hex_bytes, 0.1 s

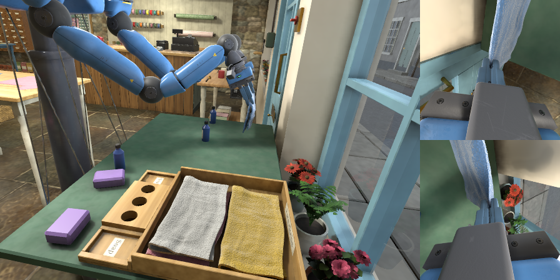R 168 235 919, 46 88 -8, 87 -47 -16, 6. L 203 234 1113, 46 88 -9, -87 47 16, 5. Base. Camera 1189, 2 40 91, 100 -6 0

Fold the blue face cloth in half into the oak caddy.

7F183C7D37C47EB7FFF2B8127C97CD84A7F97F8F2D800800800
